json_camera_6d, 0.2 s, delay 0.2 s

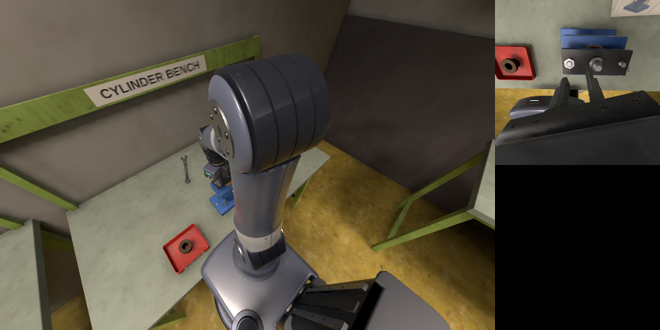R -101 57 656, 0 62 78, 50 -68 54, 31. Base. Camera 780, 0 -62 -78
{"arm": {"position": [-0.101, 0.057, 0.656], "rotation": [-0.868, -0.390, 0.306, 0.496, -0.680, 0.540], "gripper": 0.031}, "base": [0.000, 0.000, 0.000]}

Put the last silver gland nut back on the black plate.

{"arm": {"position": [-0.007, 0.069, 0.678], "rotation": [-0.983, 0.146, -0.113, -0.185, -0.771, 0.609], "gripper": 0.031}, "base": [0.000, 0.000, 0.000]}
